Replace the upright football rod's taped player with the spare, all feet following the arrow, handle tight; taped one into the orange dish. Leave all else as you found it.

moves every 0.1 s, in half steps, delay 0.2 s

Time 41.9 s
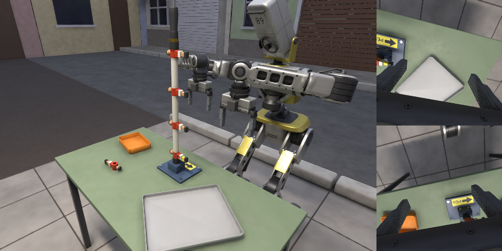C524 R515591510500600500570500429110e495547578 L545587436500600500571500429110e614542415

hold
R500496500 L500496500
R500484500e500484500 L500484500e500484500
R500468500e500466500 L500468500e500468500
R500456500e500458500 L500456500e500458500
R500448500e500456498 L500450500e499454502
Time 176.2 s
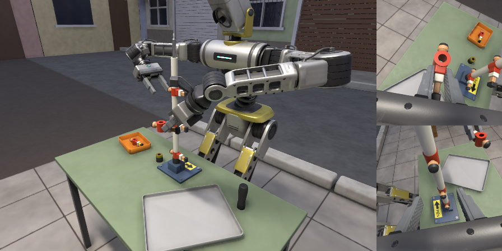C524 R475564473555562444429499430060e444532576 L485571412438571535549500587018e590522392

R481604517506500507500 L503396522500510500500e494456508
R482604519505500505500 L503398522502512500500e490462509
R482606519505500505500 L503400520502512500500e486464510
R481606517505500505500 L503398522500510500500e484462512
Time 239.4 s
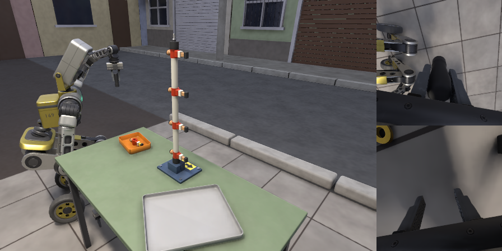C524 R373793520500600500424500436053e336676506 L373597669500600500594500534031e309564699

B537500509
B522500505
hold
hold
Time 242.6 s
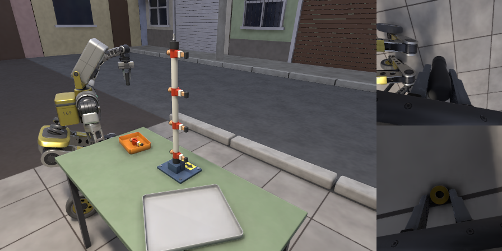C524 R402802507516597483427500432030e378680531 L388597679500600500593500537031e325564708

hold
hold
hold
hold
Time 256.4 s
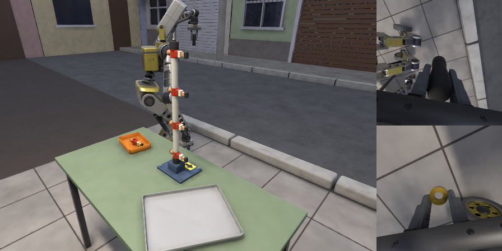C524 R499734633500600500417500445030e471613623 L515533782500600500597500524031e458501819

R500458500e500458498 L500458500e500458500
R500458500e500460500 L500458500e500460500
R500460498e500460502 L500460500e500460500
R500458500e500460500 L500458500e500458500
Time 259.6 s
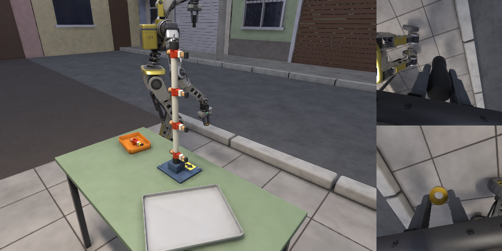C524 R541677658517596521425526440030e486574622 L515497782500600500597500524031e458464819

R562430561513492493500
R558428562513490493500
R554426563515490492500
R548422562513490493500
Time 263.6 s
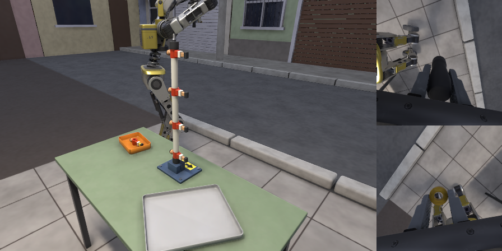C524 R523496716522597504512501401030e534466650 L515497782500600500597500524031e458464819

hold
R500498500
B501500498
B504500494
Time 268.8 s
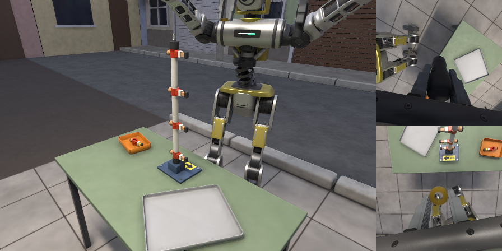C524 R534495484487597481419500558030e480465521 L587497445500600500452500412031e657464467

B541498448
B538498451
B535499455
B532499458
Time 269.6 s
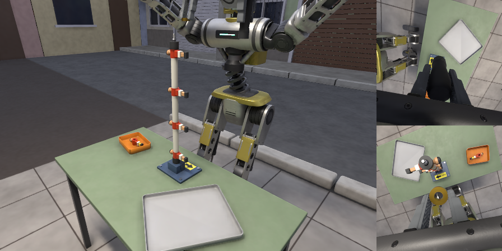C524 R499495473482597486439500579030e457465524 L538497420500600500429500430031e610464419

L502498501 B517500478
R502500500 B514500482
R502500500 B511500486
B508500490
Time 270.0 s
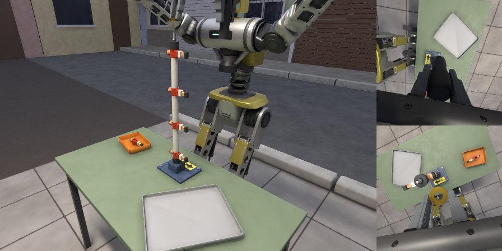C524 R489495472481597487445500584030e451465526 L525497416500600500423500436031e595464408

L502500500 B504500495
hold
hold
hold
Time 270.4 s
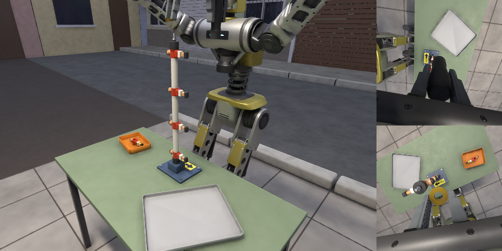C524 R486495471481597488448500585030e449465526 L520497415500600500422500438031e588464405

L500500500
hold
hold
R504504484e509490496
R510512467e520480489
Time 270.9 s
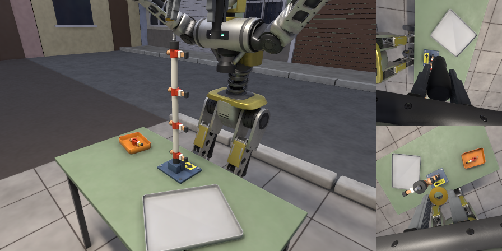C524 R486495471480597488447500585030e449465526 L521497415500600500422500438031e589464405

R517516453e531472482
R518520448499498502500e531480474
R513522460e518494473
R506522474e505504480
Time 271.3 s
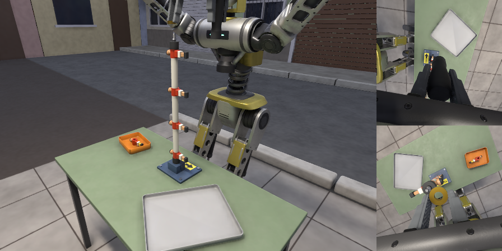C524 R489498463480597488447499585030e453461524 L521497415500600500422500438031e589464405

R503522487e500506490
R501522496
R502514500
hold
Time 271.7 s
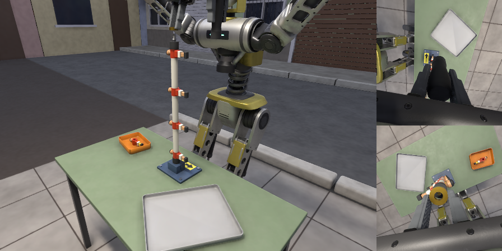C524 R490503458479597488447500585030e455461519 L521497415500600500422500438031e589464405

hold
hold
R500506500
R498514500
R498516500
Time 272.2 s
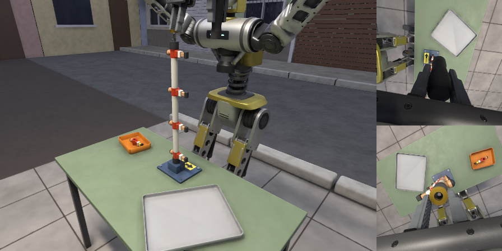C524 R490505458479597487447500585030e455462519 L521497415500600500422500438031e589464405

R500516500
R500518500
R500518500
R500516502
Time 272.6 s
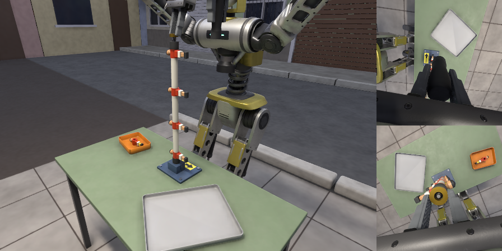C524 R490508458479597487447500585030e454463519 L521497415500600500422500438031e589464405

R500514502
R500510500
hold
hold
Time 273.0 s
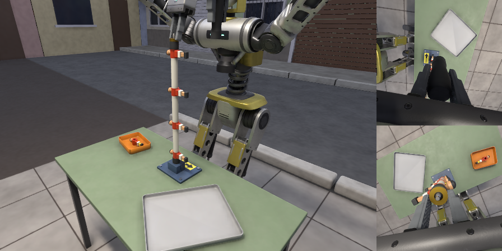C524 R490512459479597487447500585030e453464518 L521497415500600500422500438031e589464405

R500500500
hold
hold
hold
R500500500500500500525
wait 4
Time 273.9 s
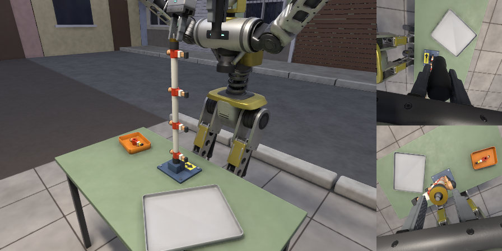C524 R490512459479597487447500585055e453464518 L521497415500600500422500438031e589464405

hold
R500492500
R500472500
R497452505
R487444515
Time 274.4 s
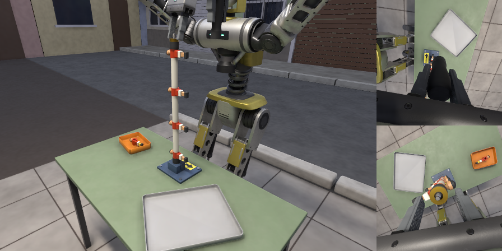C524 R490510459480597487447500585055e453464518 L521497415500600500422500438031e589464405

R468454530
R443478553e468506563
R427498571e460512590 L494498508
R424506578e466512603 L481494525
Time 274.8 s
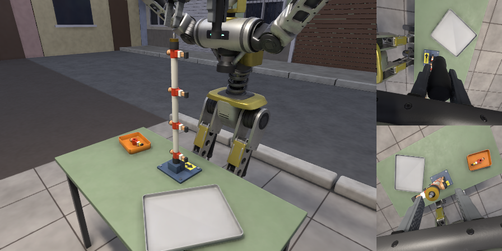C524 R485500463480597487447500585055e452462523 L521497415500600500422500438031e589464405

R426506578502500500500e471522600 L466490547
R424506576e473534593 L451486570500502500500
R422506575e477544590 L441486580
R424506576e483546589 L441488580
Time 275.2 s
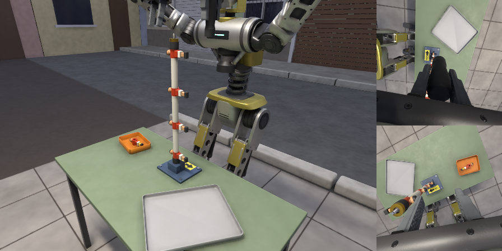C524 R469501480480597488447500585055e444466544 L515495422500600500422500438031e585461406

R426504576e490548585 L444494575
R425504574e497550581 L448498572
R432506568e503546569 L449502570
R447504552e504534550 L449502570
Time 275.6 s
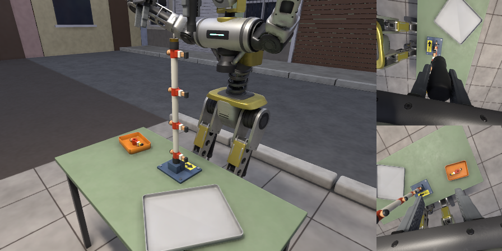C524 R454502495480597488447500585055e441476564 L504493438500600500421500438031e571454414

R467502533 L452502565
R485500514 L462502555
R497500503 L472502538
L488502517
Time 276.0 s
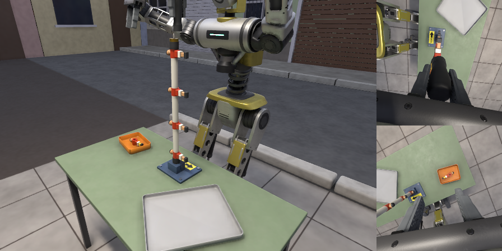C524 R442503507480597488447500585055e441484576 L493494453500600500421500438031e558450423

hold
hold
hold
L500502500
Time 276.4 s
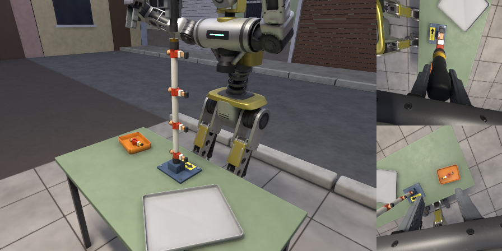C524 R442503507480597488447499585055e441484576 L489494458500600500421500438031e553450426

L500512500496500499500
L500518500496514499500
L498514500498550499500
L498508500500580500500
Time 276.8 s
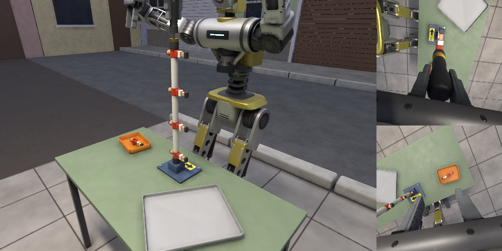C524 R442503507480597488447499585055e441484576 L490496458500600498421499439031e553450426

L500508498500590500500
L500508498500590500500
L498506500500592500500
L497506503500592500500
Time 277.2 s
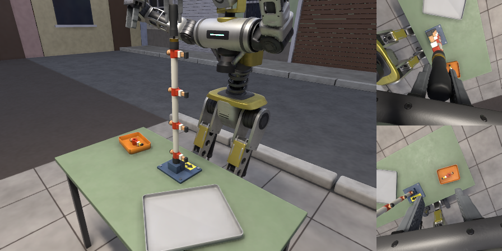C524 R442503507480597488447499585055e441484576 L489498458500600498400500494031e550454422

L497506503500592502500
L497506503500592502500
L497506503500592500500
L497506503500592500500
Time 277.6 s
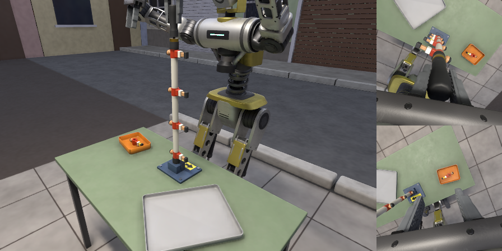C524 R442503507480597488447499585055e441484576 L490498458498600499420500559031e547460418

L497506503500592500500
L497506503502592500500
L497506503502592500500
L497506503500592500500
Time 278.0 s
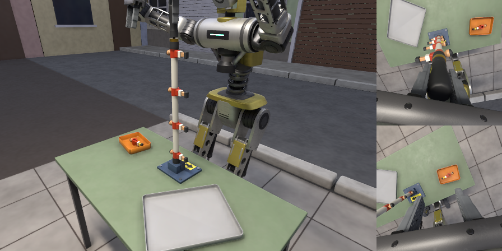C524 R442503507480597488447499585055e441484576 L489498458498600500477500597031e543466415

L497506503500592500500
L497506503502592500500
L499506502500592500500
L499506502500592500500
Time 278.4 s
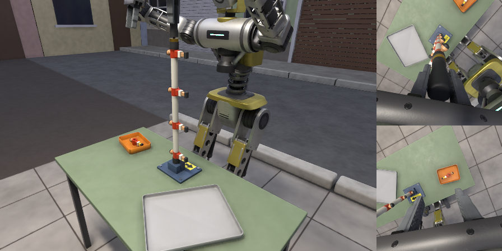C524 R442503507480597488447499585055e441484576 L490498458499600501545499589031e540471413

L499506502500592500500
L499506502500592500500
L499506502500592500500
L499506502500592500500
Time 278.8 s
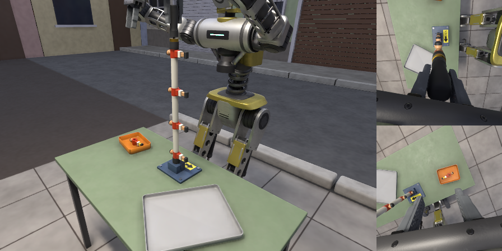C524 R442503507480597488447499585055e441484576 L490498458500600502592500540031e536477413

L499506502500592500500
L499506502500592500500
L499506502500594500500
L499506502500594500500
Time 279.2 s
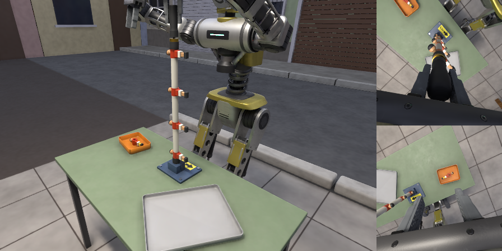C524 R442503507480597488447499585055e441484576 L490498458501600502596500471031e534478413

L499506502500592500500
L499506502500592500500
L499506502500592500500
L499506502500592500500
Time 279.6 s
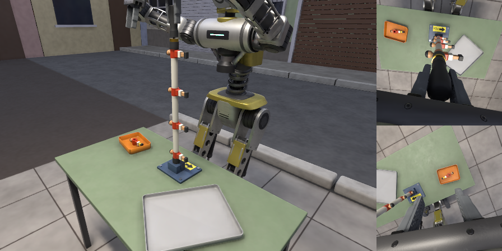C524 R442503507480597488447499585055e441484576 L490498458502600501554500416031e534477413

L499506502500592500500
L499506502500584500500
L499506502500550500500
hold
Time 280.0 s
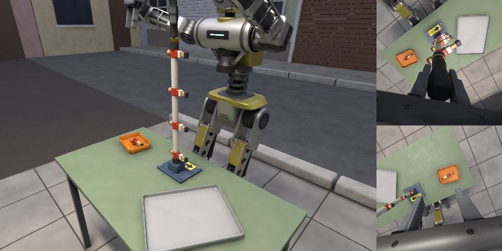C524 R442503507480597488447499585055e441484576 L490498458502600499489499401031e534477414

L499506502500502500500
hold
L500500500
hold
hold
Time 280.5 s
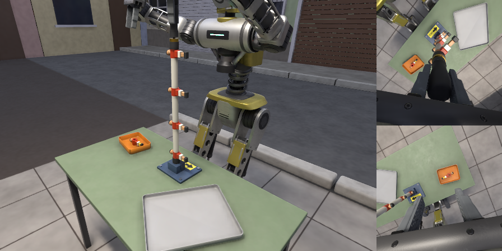C524 R442503507480597488447499585055e441484576 L490498458502600499474499403031e534476414

hold
L500500500500500500515
hold
hold
hold
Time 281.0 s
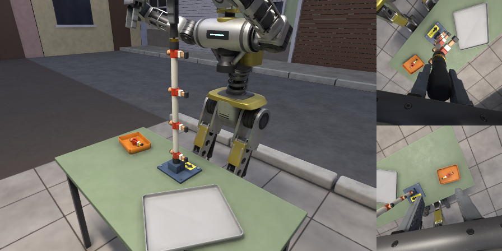C524 R442503507480597488447499585055e441484576 L490498458502600499474500403031e535476414

hold
L499506502500500502500
L499512502501496504500e509496494
L499510502500462502500e533460500
L500502500500422500500e555422515
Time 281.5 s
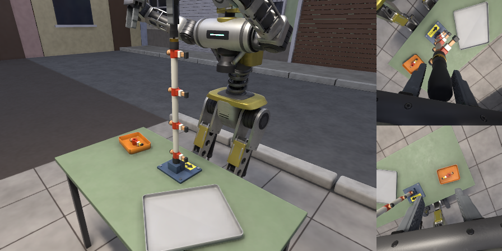C524 R442503507480597488447499585055e441484576 L489499458501600499474500403046e535476414

L500498500500402502500e555424522
L500498500500398502500
L500500500500398500500e522468515
L500500500500398500500
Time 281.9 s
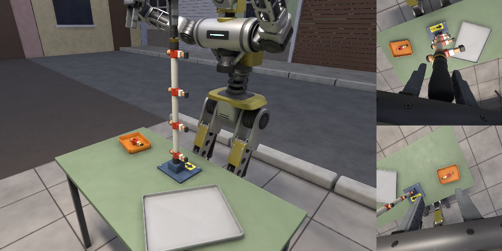C524 R442503507480597488447499585055e441484576 L489500458500600499532499405046e544464416

L500500500500398500500e521472518
L500500500500398500500
L500500500500398500500
L500500500500398502500e520472522
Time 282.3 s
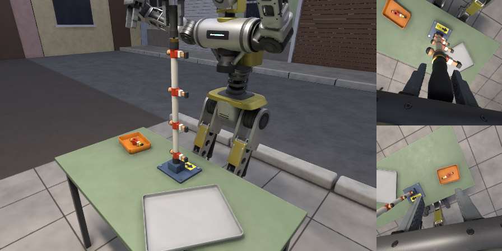C524 R442503507480597488447499585055e441484576 L489500458501600500590499455046e549457420

L500500500500398502500
L500500500500398500500
L500500500500398500500
L500500500500398500500
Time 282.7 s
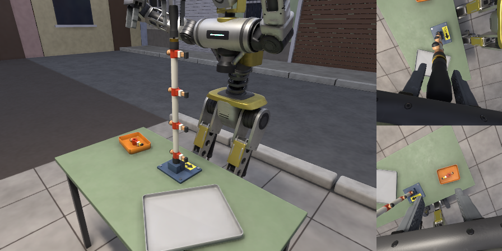C524 R442503507480597488447499585055e441484576 L489500458500600500595500531046e553451424

L500500502500398500500
L500500500500398500500e515474535
L500500500500398500500
L500500500500398500500e509488518
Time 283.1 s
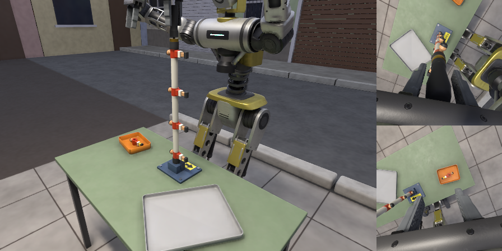C524 R442503507480597488447499585055e441484576 L489500458500600500545500589046e556447430

L500500500500398500500e500500502
L500500500500398500500e500502498
L500500500500398500500e501498504
L500500500500398500500e500498502
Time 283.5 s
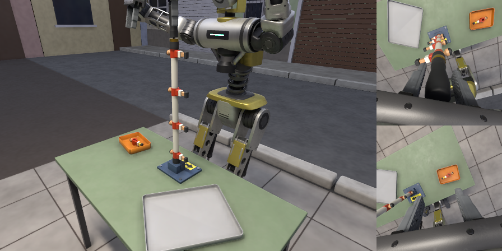C524 R442503507480597488447499585055e441484576 L489500458500600500470500595046e557444434

L500500500500398500500e499502496
L500500500500398500500e500502498
L500500500500398500500e501498504
L500500500500398500500e499498502
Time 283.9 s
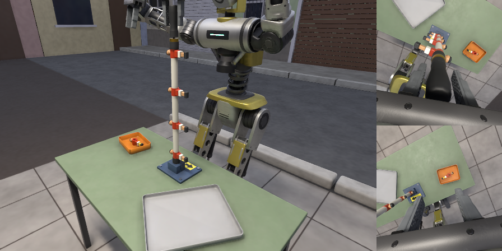C524 R442503507480597488447499585055e441484576 L489500458500600500412499547046e558444434

L500500500500398500500e498500499
L500500500500408500480e499500502
L500500500500478500500
L500500500500560500500
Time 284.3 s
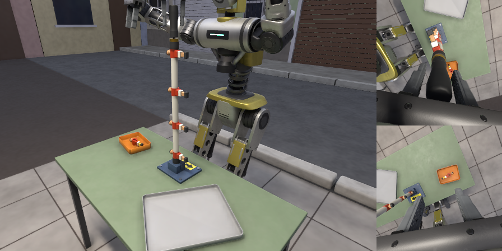C524 R442503507480597488447499585055e441484576 L489500458499600500404499472046e558443435

L500500500500602500500
L498500500500610500500
L498500500500608500500
L498500500500608500500
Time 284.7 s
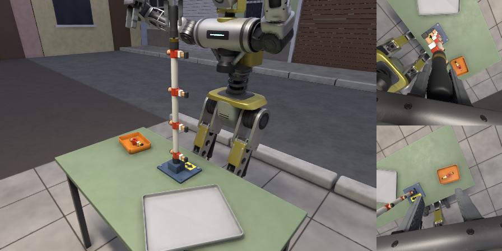C524 R442503507480597488447499585055e441484576 L490500458499600500401499516031e556447430

L498500500500610500500
L496500501500608498500e480526478
L496500501500608498500
L496500501500610500500
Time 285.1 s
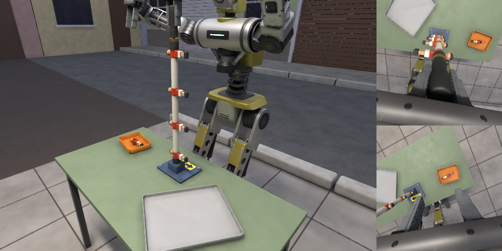C524 R442503507480597488447499585055e441484576 L490500458500600500445499583031e552454422

L496500501500610500500
L496500501500608500500
L495500503500608500500e479524491
L495500503500608500500
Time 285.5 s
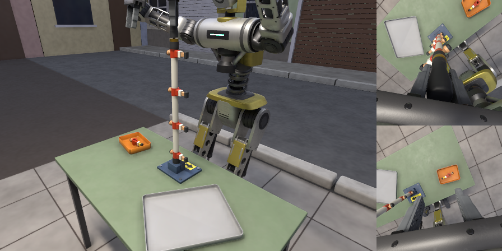C524 R442503507480597488447499585055e441484576 L490500458500600501524499597031e547460417

L495500503500610500500e491510498
L495500505500610500500e499498502
L497500505500608500500e499500502
L497500505500608500500e499498502
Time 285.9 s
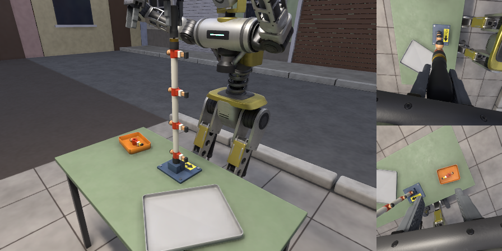C524 R442503507480597488447499585055e441484576 L490500458501600500588499548031e544465415

L497500505500610500500e496502501
L497500505500610500500e499500502
L497500505500610500500e500498502
L499500504500610500500e498500500
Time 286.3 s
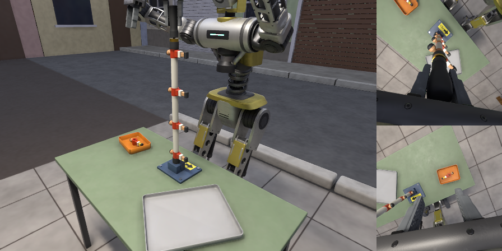C524 R442503507480597488447499585055e441484576 L490500458501600500595499468031e544465415

L499500504500610500500e500500500
L499500504500608500500e500500500
L499500504500608500500e500498502
L501500504500610500500
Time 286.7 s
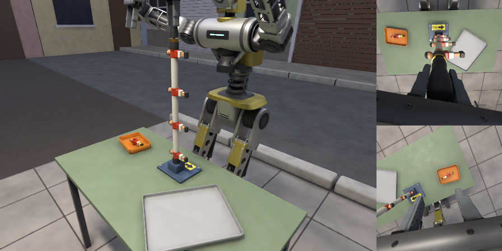C524 R442503507480597488447499585055e441484576 L489500458500600499540499409031e544465415

L501500504500610500500e488520493
L500500502500604500500
L500500502500568500500
hold
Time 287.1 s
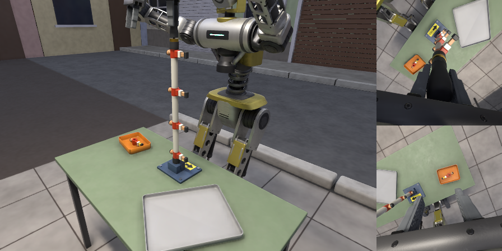C524 R442503507480597488447499585055e441484576 L489500458500600499460499408031e542467414

L500500502500504500500
hold
L500500502500496500515
L500500502500460500500
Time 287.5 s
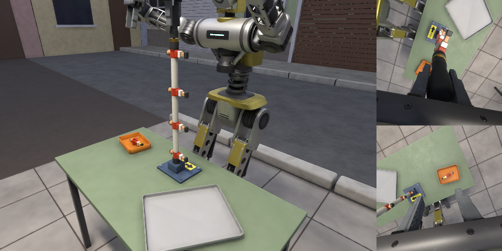C524 R442503507480597488447499585055e441484576 L489500458500600499443499418031e541470414

L500500500500420500500e516476506
L500500498500402500500
L500500500500398500500
L500500500502396500500e519472512
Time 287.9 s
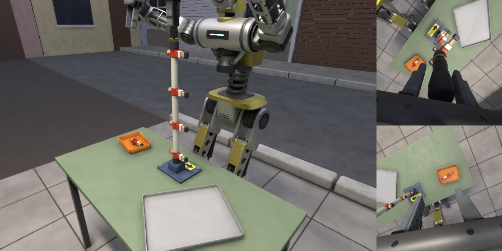C524 R442503507480597488447499585055e441484576 L489500458500600499479499402046e542467414

L500500500500396500500
L502498500500398500500
L500500500500398500500e520472516
L500500498500398502500
